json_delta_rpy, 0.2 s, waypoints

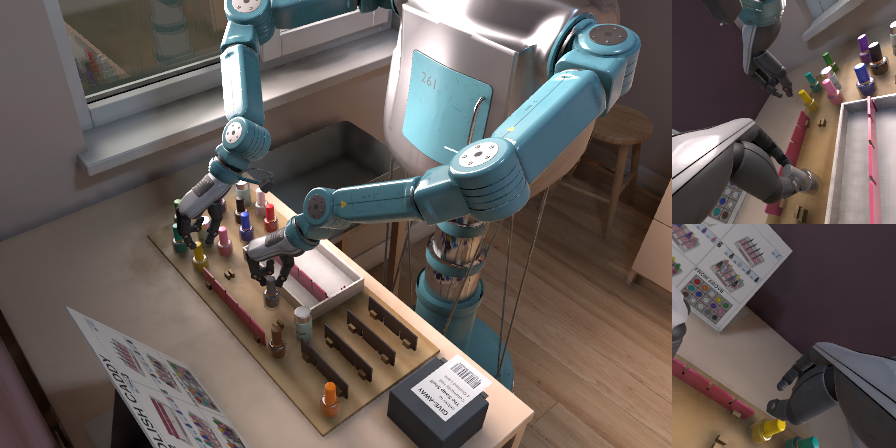R 582 -178 124, 9 -2 -100, 99 -12 9, 7, tips 16 31 125, 16 63 125, 7 43 74. L 523 -32 92, 4 -4 -100, -77 64 -5, 7, tips 15 -29 124, 16 -57 126, 7 -44 63. Base. Camera 947 677 922, -49 -59 -64, -78 63 1

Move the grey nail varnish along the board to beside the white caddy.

{"right": {"position": {"x": -0.2, "y": 0.3, "z": 0.1}, "thumb": {"thumb_x": -0.1, "thumb_y": 0.2, "thumb_z": 0.0}, "index": {"index_x": -0.1, "index_y": -0.3, "index_z": -0.1}, "middle": {"middle_x": -0.1, "middle_y": 0.1, "middle_z": -0.7}}, "left": {"position": {"x": 1.3, "y": 0.1, "z": 0.9}, "grip": 0.00, "thumb": {"thumb_x": 0.9, "thumb_y": -9.1, "thumb_z": -2.1}, "index": {"index_x": 1.9, "index_y": 7.7, "index_z": -2.2}, "middle": {"middle_x": -0.1, "middle_y": 0.0, "middle_z": -0.2}}, "base": {"forward": -0.1, "left": 0.1, "turn_left": 0.0}}
